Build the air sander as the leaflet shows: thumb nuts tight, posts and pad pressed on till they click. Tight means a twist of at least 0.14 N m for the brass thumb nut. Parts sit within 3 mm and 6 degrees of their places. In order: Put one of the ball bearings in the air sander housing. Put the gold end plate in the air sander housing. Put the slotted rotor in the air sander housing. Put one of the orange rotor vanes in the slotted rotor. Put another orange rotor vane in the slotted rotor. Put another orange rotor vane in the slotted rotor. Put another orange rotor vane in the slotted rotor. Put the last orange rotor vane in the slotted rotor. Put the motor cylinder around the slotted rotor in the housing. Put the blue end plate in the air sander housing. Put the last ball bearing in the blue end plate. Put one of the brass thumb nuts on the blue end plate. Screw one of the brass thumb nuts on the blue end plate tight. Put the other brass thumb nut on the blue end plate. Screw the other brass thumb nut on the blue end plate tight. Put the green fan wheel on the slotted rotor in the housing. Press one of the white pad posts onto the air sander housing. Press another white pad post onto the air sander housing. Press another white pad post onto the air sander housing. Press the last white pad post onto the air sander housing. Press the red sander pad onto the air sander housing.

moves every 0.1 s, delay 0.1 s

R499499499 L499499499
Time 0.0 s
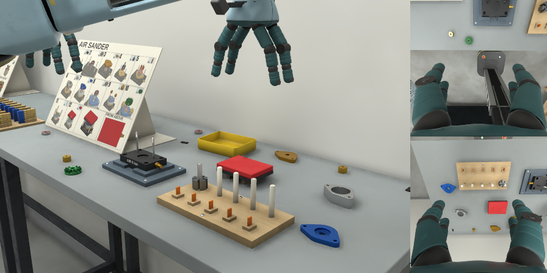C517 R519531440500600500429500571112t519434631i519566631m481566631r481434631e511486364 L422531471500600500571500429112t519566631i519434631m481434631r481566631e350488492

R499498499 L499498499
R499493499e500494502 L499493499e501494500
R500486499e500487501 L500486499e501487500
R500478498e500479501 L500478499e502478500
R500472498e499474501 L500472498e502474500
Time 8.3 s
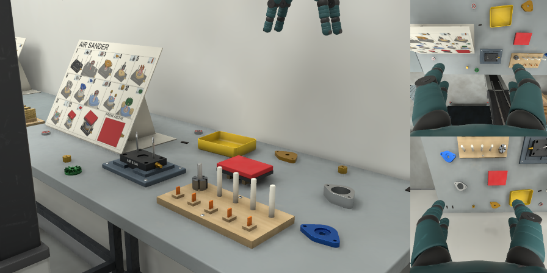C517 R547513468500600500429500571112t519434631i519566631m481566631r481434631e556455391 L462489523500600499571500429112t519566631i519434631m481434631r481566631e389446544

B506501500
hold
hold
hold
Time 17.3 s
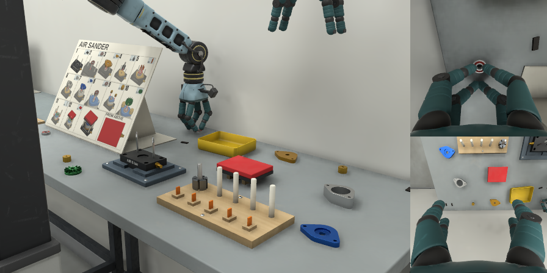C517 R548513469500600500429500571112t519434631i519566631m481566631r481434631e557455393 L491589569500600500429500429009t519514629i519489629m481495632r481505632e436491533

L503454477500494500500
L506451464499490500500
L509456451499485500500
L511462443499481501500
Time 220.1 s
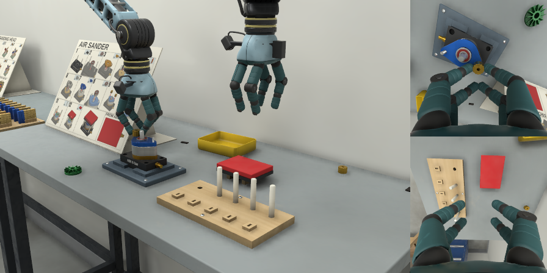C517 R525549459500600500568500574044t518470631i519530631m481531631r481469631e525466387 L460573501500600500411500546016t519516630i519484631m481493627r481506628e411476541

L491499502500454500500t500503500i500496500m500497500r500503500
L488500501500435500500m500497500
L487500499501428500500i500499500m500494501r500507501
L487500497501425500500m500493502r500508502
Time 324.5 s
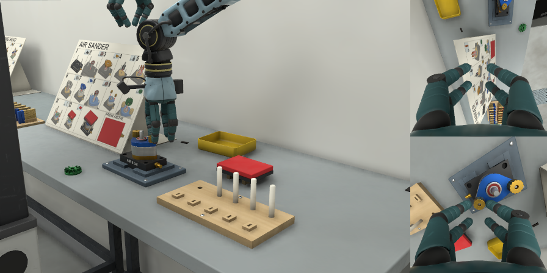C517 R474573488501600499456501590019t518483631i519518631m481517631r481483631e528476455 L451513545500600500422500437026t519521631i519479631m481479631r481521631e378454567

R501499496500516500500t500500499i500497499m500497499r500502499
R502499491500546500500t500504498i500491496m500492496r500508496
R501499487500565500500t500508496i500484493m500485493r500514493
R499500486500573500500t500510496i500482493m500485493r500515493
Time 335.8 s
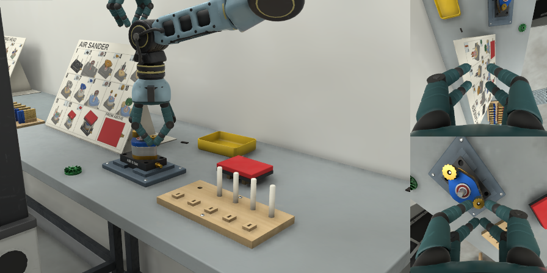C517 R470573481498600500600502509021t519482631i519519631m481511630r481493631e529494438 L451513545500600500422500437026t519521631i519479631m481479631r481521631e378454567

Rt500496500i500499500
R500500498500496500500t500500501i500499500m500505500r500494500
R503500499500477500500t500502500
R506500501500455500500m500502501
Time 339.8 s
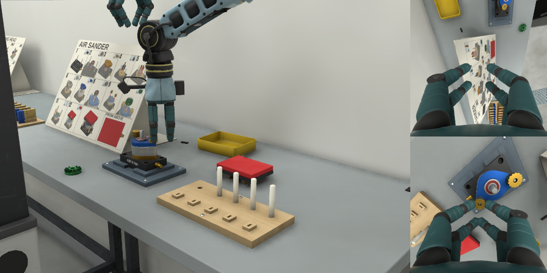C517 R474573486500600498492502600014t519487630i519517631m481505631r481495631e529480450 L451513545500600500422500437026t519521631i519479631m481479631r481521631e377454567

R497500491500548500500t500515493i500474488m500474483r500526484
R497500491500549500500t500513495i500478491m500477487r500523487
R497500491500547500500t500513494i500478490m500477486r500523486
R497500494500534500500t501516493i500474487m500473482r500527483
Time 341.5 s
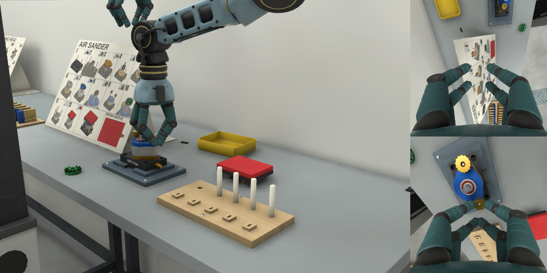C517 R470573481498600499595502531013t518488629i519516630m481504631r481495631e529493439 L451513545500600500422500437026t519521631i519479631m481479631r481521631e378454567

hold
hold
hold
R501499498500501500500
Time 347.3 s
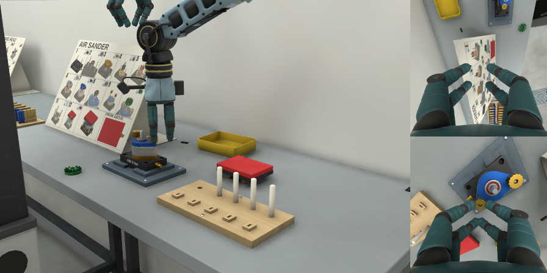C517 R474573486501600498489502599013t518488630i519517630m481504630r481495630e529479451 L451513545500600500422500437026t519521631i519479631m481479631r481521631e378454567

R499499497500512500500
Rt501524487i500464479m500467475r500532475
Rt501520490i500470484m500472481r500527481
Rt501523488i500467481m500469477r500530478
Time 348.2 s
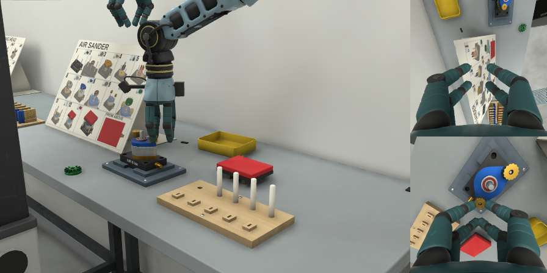C517 R474573485500600498515502599012t517489630i519517630m481504630r481495630e530482448 L451513545500600500422500437026t519521631i519479631m481479631r481521631e377454567

R494499492500549500500
R491500493500550500500
R490501495500542500500t500516490i500475483m500464470r500536471
R492500497500527500500
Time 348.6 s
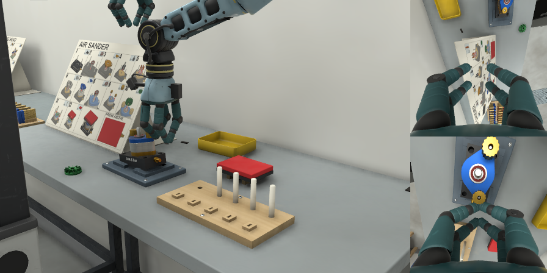C517 R474573482499600498564502577000t518499626i519506625m481504630r481495630e531487443 L451513545500600500422500437026t519521631i519479631m481479631r481521631e378454567

R494500499t501494505i500509505m500500501r500501501
Ri500510505
R496500501t501495505
Rt501495503i500502501m500496498r500504498
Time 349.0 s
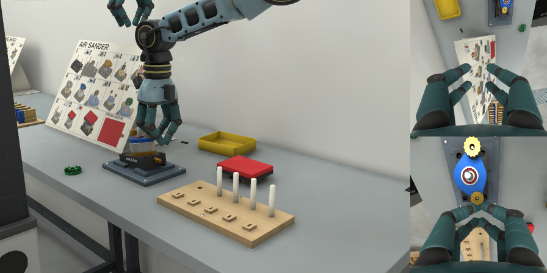C517 R473573481499600499576502565000t517498628i519512630m481507632r481493632e531488442 L451513545500600500422500437026t519521631i519479631m481479631r481521631e378454567

R495500501500499500500t501506497i500481492m500479488r500521488
R494500502500498500500t502515490i500466480m500465476r500534476
R494500503500496500500t502520486i500463474m500461468r500539468
Ri500468476
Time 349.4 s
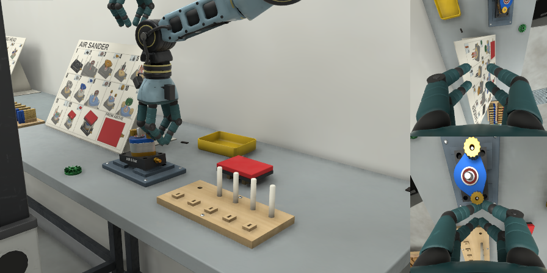C517 R473573481499600499576502565000t517501627i519507628m481505631r481495631e531488442 L451513545500600500422500437026t519521631i519479631m481479631r481521631e378454567

Rt501517488
hold
R498500501500500500500
hold
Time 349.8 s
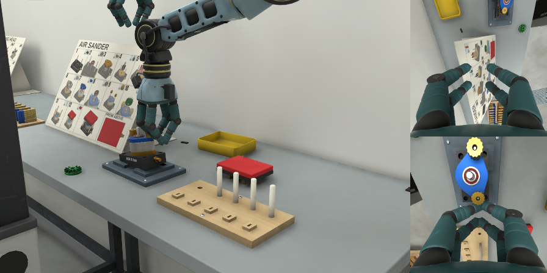C517 R473573482499600499574502567000t517501626i519508629m481504631r481495631e531488442 L451513545500600500422500437026t519521631i519479631m481479631r481521631e378454567

Ri500466475
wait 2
Rt501516490
R498499500t501513492i500470479m500466474r500534474
R499499499t501501500i500483491m500483489r500518489
R500498499t501486505i500502500m500505499r500495499
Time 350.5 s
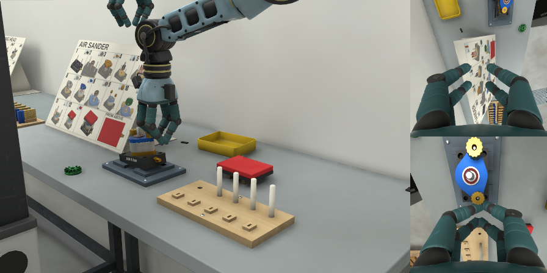C517 R473573481499600499574502567000t517502626i519509630m481505631r481495631e531487442 L451513545500600500422500437026t519521631i519479631m481479631r481521631e378454567

Rt501484505i500506501m500509500r500491500
Rt501481505i500512502m500514501r500486501
Rt501483502
Rt502489501i500508501
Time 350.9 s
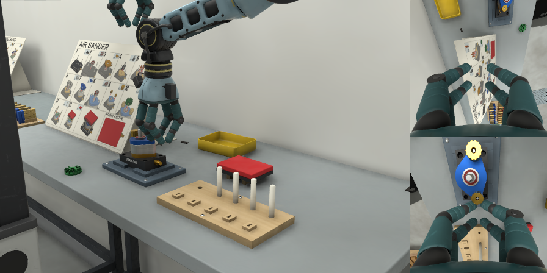C517 R473572481499600499574502567016t517484631i519516631m481514631r481486631e531487441 L451513545500600500422500437026t519521631i519479631m481479631r481521631e377454567

Rt501496500i500503500m500503500r500497500
Rt501502500
Rt500501500i500503500m500503500r500496500
hold
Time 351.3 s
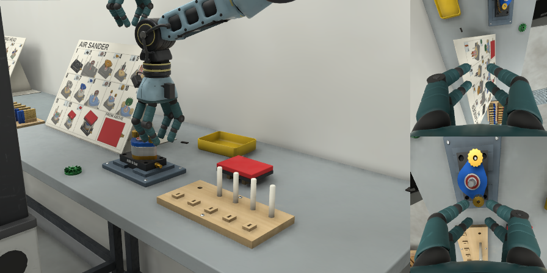C517 R473572482499600499574502567026t519478631i519520631m481519631r481481631e531487442 L451513545500600500422500437026t519521631i519479631m481479631r481521631e378454567

Ri500502500m500503500r500497500
hold
hold
hold
hold
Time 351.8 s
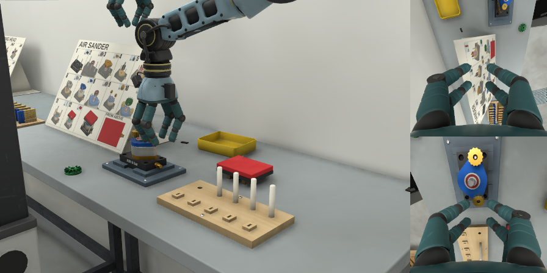C517 R473572481499600499574502567028t519478631i519522631m481523631r481477631e531487442 L451513545500600500422500437026t519521631i519479631m481479631r481521631e378454567

hold
R498501500500493500500t500501500i500499500m500499500r500501500
R497502502500487499500
R497502502500487499500
Rt500506500i500494500m500495500r500506500
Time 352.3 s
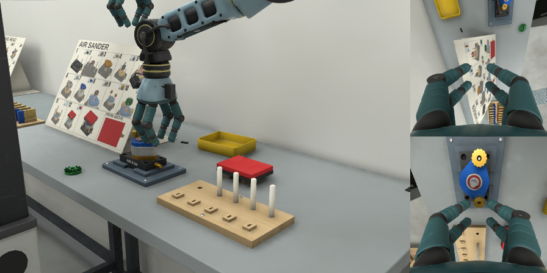C517 R473573482499600498567501574027t519479631i519522631m481522631r481478631e530487443 L451513545500600500422500437026t519521631i519479631m481479631r481521631e378454567

Rm500495500
R500500499t500506500i500494500m500495500r500506500
Rt500506500i500499500m500495500r500506500
Rt500506500m500495500r500506500
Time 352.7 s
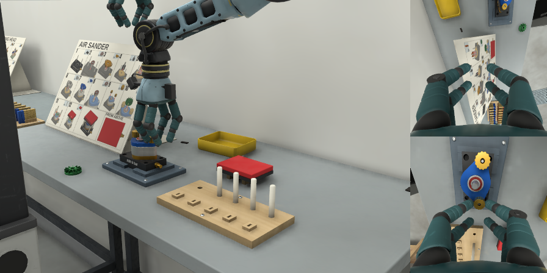C517 R473573482500600498565501576017t519485632i519518632m481517631r481484631e530487444 L451513545500600500422500437026t519521631i519479631m481479631r481521631e378454567

Rt500501499m500495500r500506500
Rm500495500r500506500
Rm500495500r500506500
Ri500499499m500495500r500506500
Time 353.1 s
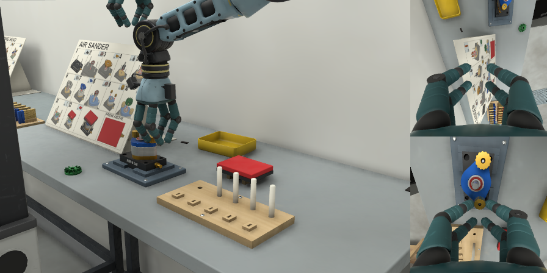C517 R473573482500600498565501576018t519485631i519519632m481511631r481491631e530487444 L451513545500600500422500437026t519521631i519479631m481479631r481521631e378454567

Rm500495500
Ri500498500r500501500
Rt500511496i500482493m500484492r500516491
Rt500521490i500467483m500471480r500530479
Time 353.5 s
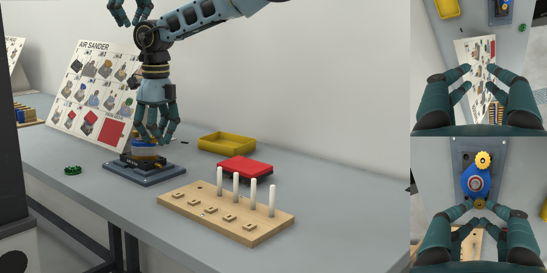C517 R473573482500600498565501576016t519486631i519517631m481507631r481494631e530487444 L451513545500600500422500437026t519521631i519479631m481479631r481521631e378454567

Rt500528484i500459472m500463469r500538468
Rm500464470
Ri500460473
hold
R499499498500505500500
R498499498500510500500
R498499498500510500500
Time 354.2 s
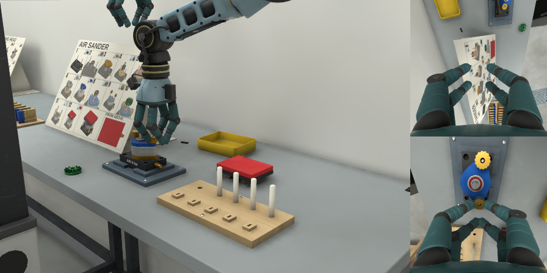C517 R472573482500600498567501574012t519487630i519516631m481505630r481496630e530487444 L451513545500600500422500437026t519521631i519479631m481479631r481521631e378454567

hold
R499499499501503500500
hold
hold
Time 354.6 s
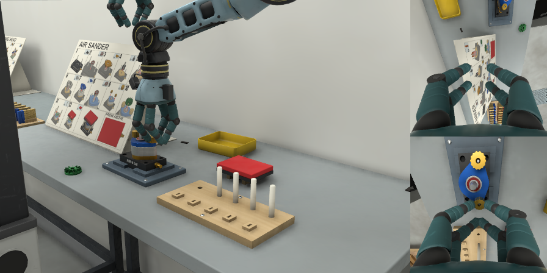C517 R472573482500600499572501569012t518487630i519516631m481505630r481496630e530488443 L451513545500600500422500437026t519521631i519479631m481479631r481521631e378454567

hold
R499499498500508501500
R498499498500515501500
R498499498500515500500
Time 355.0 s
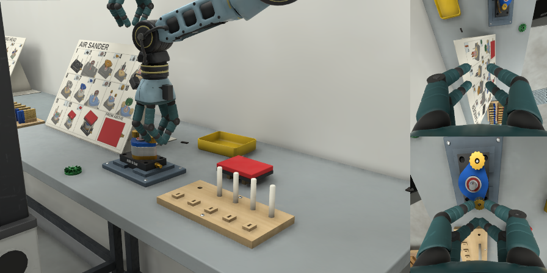C517 R472573482499600499576501564013t518487630i519516631m481505630r481496630e530488442 L451513545500600500422500437026t519521631i519479631m481479631r481521631e378454567

R498499498500509500500
R499499499
hold
hold
hold
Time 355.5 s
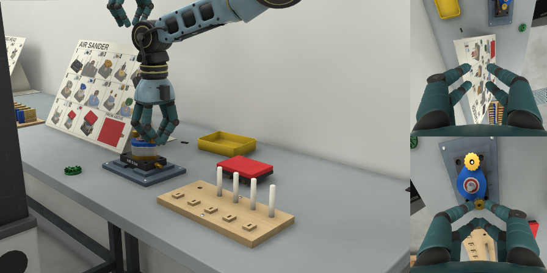C517 R472573482499600499581501559013t517487630i519516631m481505630r481496630e530489442 L451513545500600500422500437026t519521631i519479631m481479631r481521631e378454567

hold
R499498499
hold
Ri499460472
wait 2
R500498500500496500500i499460472
R500498500500492500500t501520490i499467481m500471480r500530479
R500498501500491500500t500507497i500488495m500489494r500511494
Rt500499500i500501500m500501500r500499500
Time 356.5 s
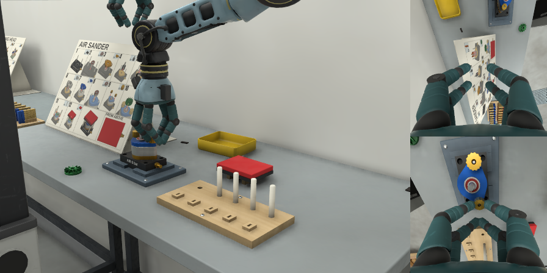C517 R472573482500600498577501564013t517487630i519516631m481506630r481496631e530489443 L451513545500600500422500437026t519521631i519479631m481479631r481521631e378454567

R499499500501497500500t500497500i500503500m500503500r500497500
Rt500495500i500505500m500505500r500495500
Rt501492500i500508500m500512500r500486500
Ri500506500m500512500
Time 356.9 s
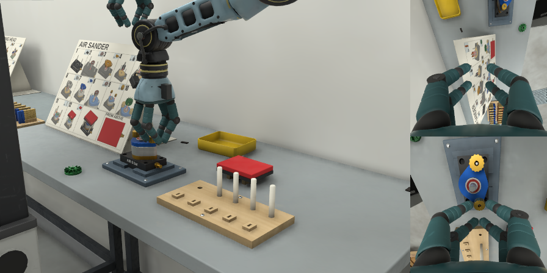C517 R472573482500600499575501566024t517481630i519521631m481511631r481490631e530488443 L451513545500600500422500437026t519521631i519479631m481479631r481521631e378454567

Rt501498500i500501500
Ri500497500m500505500r500495500
Rt500501501
hold
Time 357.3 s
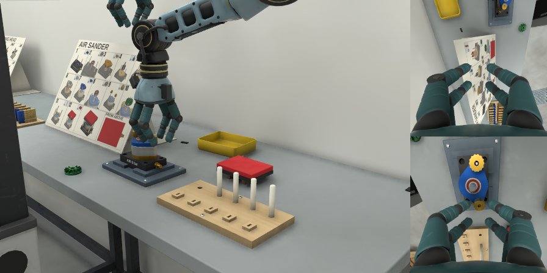C517 R472573482500600499575501566027t518479631i519522631m481520631r481480631e530488443 L451513545500600500422500437026t519521631i519479631m481479631r481521631e378454567

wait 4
R501500498
hold
hold
hold
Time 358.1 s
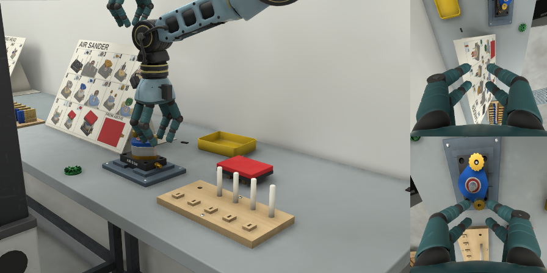C517 R472573482499600499575501566026t518479631i519521631m481521631r481479631e530488443 L451513545500600500422500437026t519521631i519479631m481479631r481521631e378454567

hold
R500493499
R500484499
R500471499
R502460498
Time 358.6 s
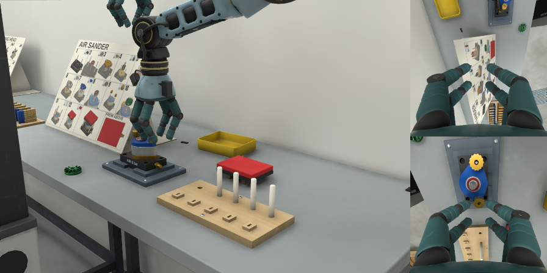C517 R472569482499600499575501566026t518479631i519521631m481521631r481479631e531486442 L451513545500600500422500437026t519521631i519479631m481479631r481521631e378454567

R509450497
R518445495
R531449493
R543458490
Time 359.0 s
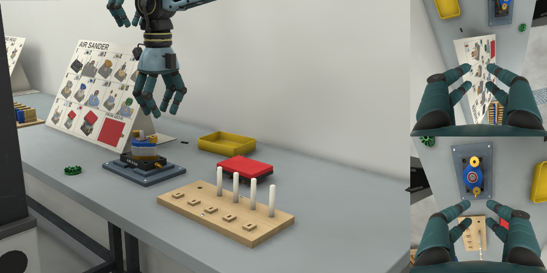C517 R477552481499600500575501566026t518479631i519521631m481521631r481479631e536477437 L451513545500600500422500437026t519521631i519479631m481479631r481521631e378454567

R558473486
R569486483
R577496482
R580501481
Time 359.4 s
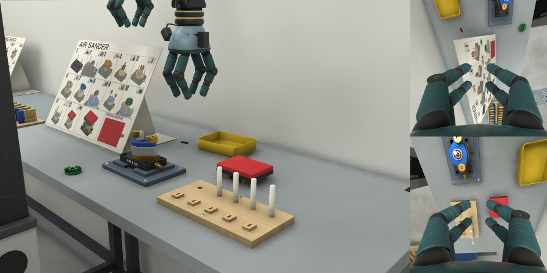C517 R497546477499600500575501566026t518479631i519521631m481521631r481479631e541469418 L451513545500600500422500437026t519521631i519479631m481479631r481521631e377454567

R582504481
R582505481
R582505481
R580504482
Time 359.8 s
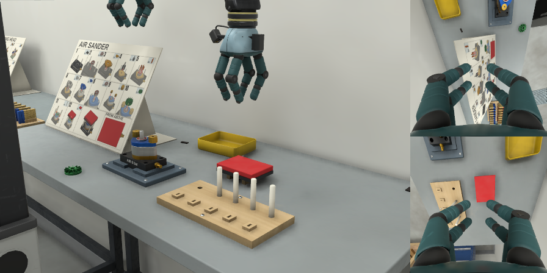C517 R524547471499600500575501566026t518479631i519521631m481521631r481479631e539466401 L451513545500600500422500437026t519521631i519479631m481479631r481521631e377454567

R574504482
R566503484
R556503487e499496495
R546502489
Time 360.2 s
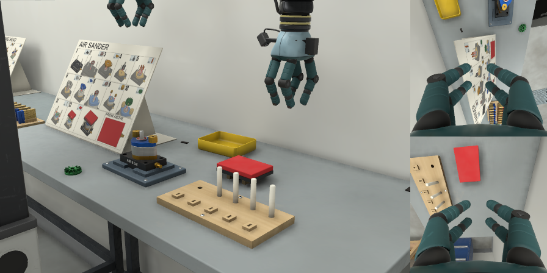C517 R547549466498600499575501566026t518479631i519521631m481521631r481479631e538466396 L451513545500600500422500437026t519521631i519479631m481479631r481521631e377454567

R534502492
R523501495
R513500497
hold
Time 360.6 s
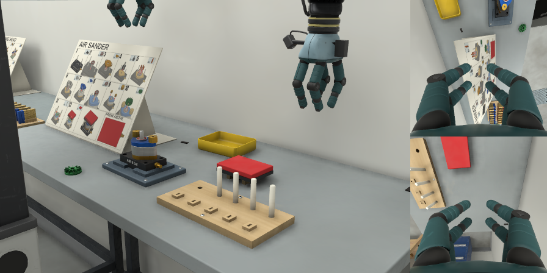C517 R556549464499600499575501566026t518479631i519521631m481521631r481479631e538465396 L451513545500600500422500437026t519521631i519479631m481479631r481521631e378454567

hold
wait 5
R498499500
hold
hold
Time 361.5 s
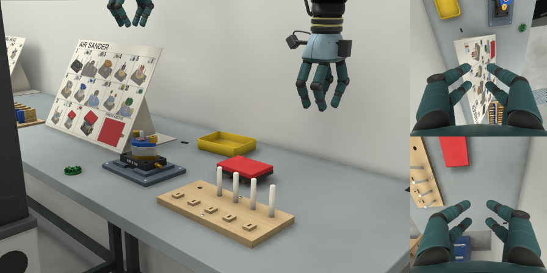C517 R557549464499600499575501566026t518479631i519521631m481521631r481479631e538465396 L451513545500600500422500437026t519521631i519479631m481479631r481521631e378454567

hold
B499500500
R499500500 B492503500
B478509500
B463515500
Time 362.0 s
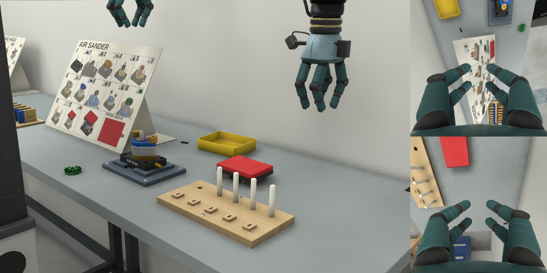C517 R555550463499600499575502566026t518479631i519521631m481521631r481479631e534465394 L449513544499600500422499437026t519521631i519479631m481479631r481521631e374454566

B453519499
B448521499
B450520500
B458516500
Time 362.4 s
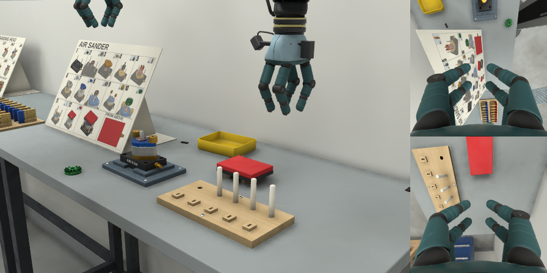C517 R532548453500600500575500566026t518479631i519521631m481521631r481479631e514465385 L426512534501600500422501437026t519521631i519479631m481479631r481521631e354454557

R505503503 B472511500
B487505500
hold
hold
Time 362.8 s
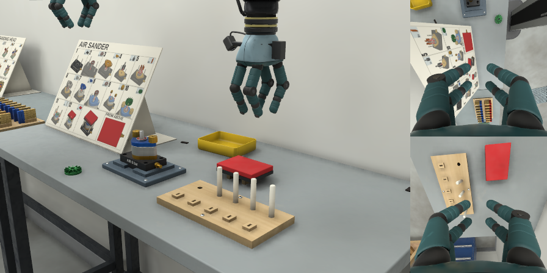C517 R525549451500600499575501566026t518479631i519521631m481521631r481479631e507465383 L419513532500600500422500437026t519521631i519479631m481479631r481521631e347454554

hold
hold
hold
hold
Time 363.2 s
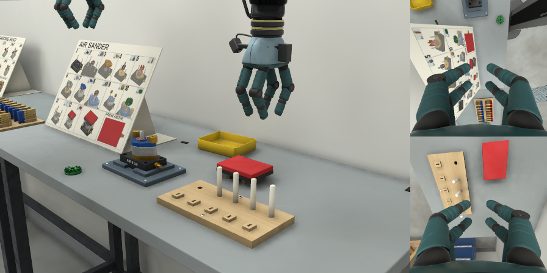C517 R526549451500600499575501566026t518479631i519521631m481521631r481479631e507465382 L420513532500600500422500437026t519521631i519479631m481479631r481521631e347454554

hold
hold
hold
hold
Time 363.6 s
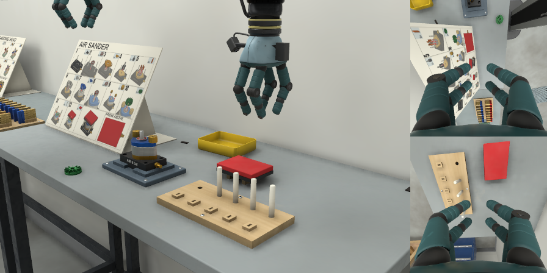C517 R526549451499600499575501566026t518479631i519521631m481521631r481479631e507465383 L421513532500600500422500437026t519521631i519479631m481479631r481521631e347454554

hold
hold
L498505493t500506500i500494500m500493500r500506500
L499512486t500513500i500487500m500487500r500513500
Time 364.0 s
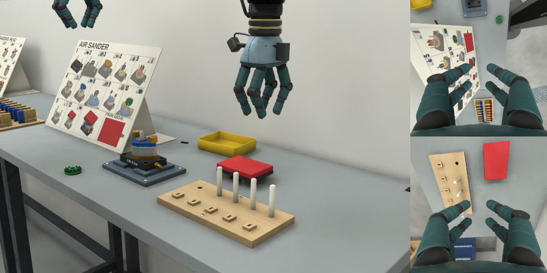C517 R526549451500600499575501566026t518479631i519521631m481521631r481479631e507465383 L420513531500600500422500437028t519522631i519478631m481478631r481522631e347454554

L499523474500501500500i500488500
L499531463500502500500
L498540451500503500500
L497547442500504500500
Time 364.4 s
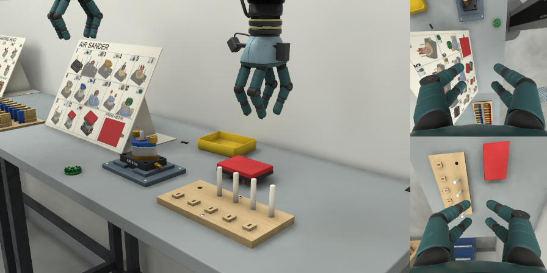C517 R526549451499600499575501566026t518479631i519521631m481521631r481479631e507465383 L420522521500600500421500439051t519534631i519467631m481467631r481533631e353457555

L496551438500505499500m500499500
L496552439499505499500
L497556446499505499500e549530493
L497562454499505499500
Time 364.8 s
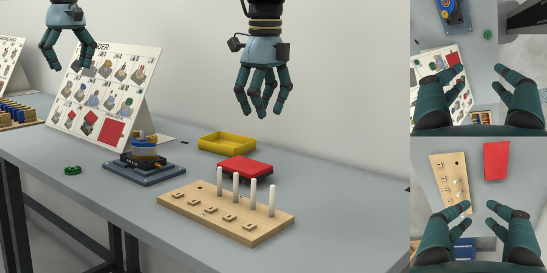C517 R526549451500600499575501566026t518479631i519521631m481521631r481479631e507465383 L420539502499600501418500443052t519534631i519466631m481466631r481534631e368465555

L498571465499506499500
L498577475499505499500
L498576484500505499500
L497570491500504499500
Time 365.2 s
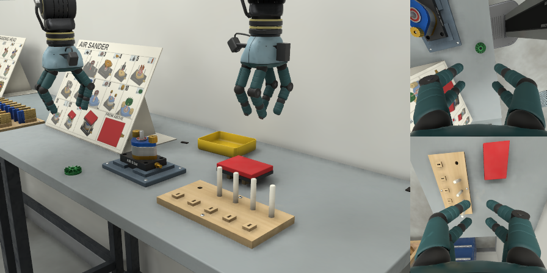C517 R526549451500600499575501566026t518479631i519521631m481521631r481479631e507465383 L420563492499600500415499447052t519534631i519466631m481466631r481534631e380479550

L497559496
L498548499
L499534500500501498500
L499522500
